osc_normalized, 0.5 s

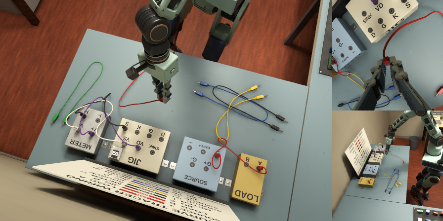R 498 153 970, 18 21 -96, -5 -97 -22, 11. Base. Camera 729 342 1772, -23 -18 -95, -58 81 -1

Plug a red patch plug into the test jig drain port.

[0.288, 0.193, -0.025, -0.106, -0.477, 0.262, 0.99, 0.000, 0.000, 0.000]
